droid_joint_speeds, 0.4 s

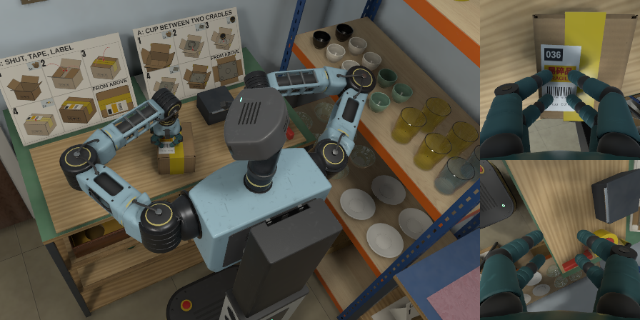R joints 106 57 -92 135 -91 94 -84, 386 -179 221, 25 -8 -96, 91 -32 26, 42, tips 18 -29 131, 19 29 131, -19 29 131, -19 -29 131. L joints 83 29 -86 101 -104 86 -37, 481 53 124, 16 -5 -99, -33 -94 0, 18, tips 18 17 131, 19 -17 131, -19 -17 131, -19 17 131. Torso joints 680. Base. Camera -367 389 1278, 47 -37 -80, -47 -87 12

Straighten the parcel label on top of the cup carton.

[0.00, 0.00, 0.00, 0.00, 0.00, 0.00, 0.00, 0.63, 0.000, 0.000, 0.000, 0.000, 0.000, 0.000, 0.000, 0.000, 0.000, 0.000, 0.000, 0.000, -0.01, 0.05, 0.00, 0.10, -0.01, 0.01, 0.05, 0.84, 0.000, 0.000, 0.000, 0.000, 0.000, 0.000, 0.000, 0.000, 0.000, 0.000, 0.002, 0.000, 0.000, 0.000, 0.000, 0.000]
